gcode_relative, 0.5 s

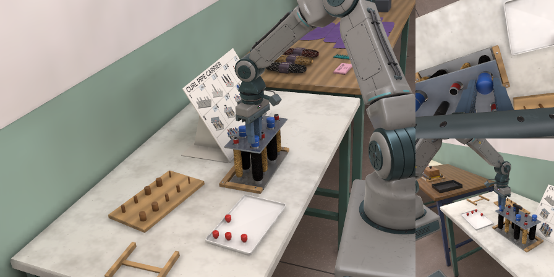R 477 -290 171, 1 -1 -100, 34 94 -1, 25. Base. Camera 62 1058 906, 35 -82 -46, -94 -34 -10

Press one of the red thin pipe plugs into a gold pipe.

G91 G1 X-0.2 Y0.0 Z11.0 A0.1 B0.0 C0.0 S38.2
